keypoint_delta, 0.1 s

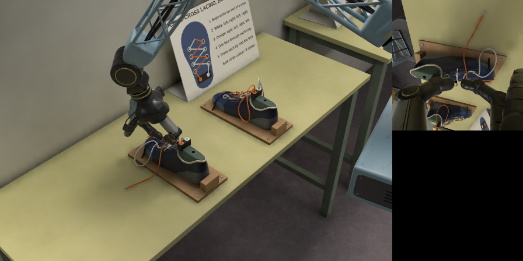R -111 962 1137, 27 96 9, -77 16 61, 12, tips 0 -19 158, 30 122 159, 0 16 160, -30 124 157. Base. Camera 1087, -1 63 77, 100 2 0

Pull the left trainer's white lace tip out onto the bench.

R499502499503498505501499502t500500500i500503497m500500500r500501500 B500500500
